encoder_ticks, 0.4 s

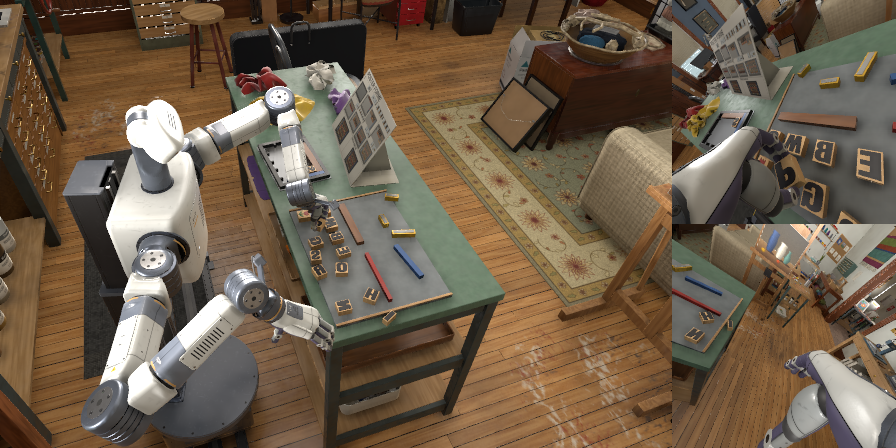R joints 89 95 -59 129 -92 83 -144, 403 -382 269, 0 0 -100, 100 0 0, 96, tips 15 -12 123, 21 106 124, 4 106 125, -13 107 122, -28 104 102. L joints 104 33 -113 120 -105 100 -32, 468 174 87, -2 -5 -100, -45 -89 5, 37, tips 15 -21 124, 24 -73 126, 7 -73 125, -10 -42 56, -22 -42 51. Torso joints 662. Base. Camera 403 -1016 1249, 7 71 -70, 100 -7 3
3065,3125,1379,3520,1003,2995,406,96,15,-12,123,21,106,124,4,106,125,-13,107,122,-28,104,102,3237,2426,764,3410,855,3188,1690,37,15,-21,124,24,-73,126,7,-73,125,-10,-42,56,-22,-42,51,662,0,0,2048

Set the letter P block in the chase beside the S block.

3066,3124,1381,3519,1005,2998,405,96,15,-12,123,21,106,124,4,106,125,-13,107,122,-28,104,102,3244,2559,744,3349,970,3244,1865,23,16,-37,121,23,-64,124,6,-64,123,-10,-42,56,-21,-41,51,660,0,0,2048
